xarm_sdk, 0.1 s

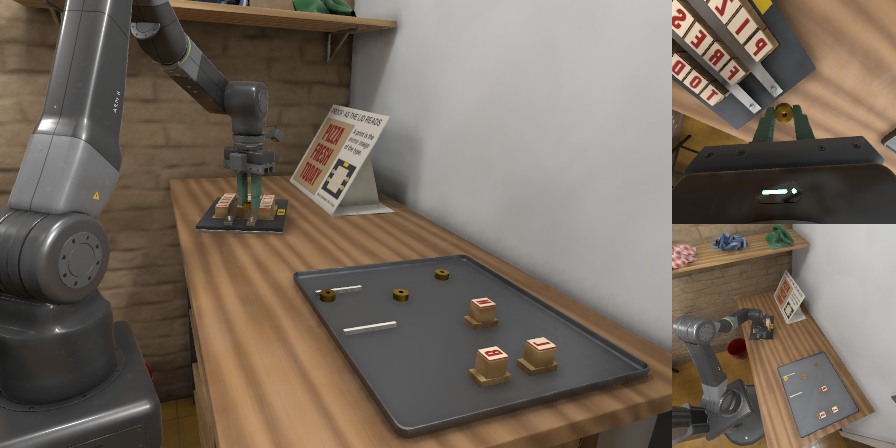R 460 291 80, 0 -1 -100, 45 -89 1, 25. Base. Camera 78 -677 365, 51 80 -31, 85 -52 5
arm.set_servo_cartesian([459.9, 290.5, 79.5, 179.6, 0.3, 26.9])
arm.set_gripper_position(197)
base.move(0.0, 0.0, 0.0)

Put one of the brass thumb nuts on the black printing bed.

arm.set_servo_cartesian([433.3, 332.1, 73.8, 180.1, 0.0, 36.9])
arm.set_gripper_position(0)
